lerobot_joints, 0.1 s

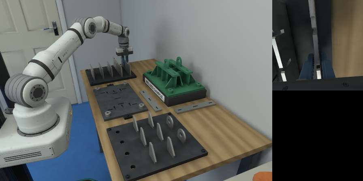R joints -51 61 49 0 70 -47, 522 564 46, 0 0 -100, 99 14 0, 14. Torso joints 484. Base. Camera 337 -709 527, 17 86 -48, 98 -22 -3
{"j1.pos": -50.7, "j2.pos": 60.7, "j3.pos": 49.5, "j4.pos": -0.1, "j5.pos": 69.5, "j6.pos": -47.2, "grip.pos": 13, "t1.pos": 483.9, "forward.pos": 0.0, "left.pos": 0.0, "turn_left.pos": 0.0}

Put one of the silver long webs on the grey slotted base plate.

{"j1.pos": -50.7, "j2.pos": 60.8, "j3.pos": 49.4, "j4.pos": 0.0, "j5.pos": 69.7, "j6.pos": -47.2, "grip.pos": 0, "t1.pos": 483.9, "forward.pos": 0.0, "left.pos": 0.0, "turn_left.pos": 0.0}
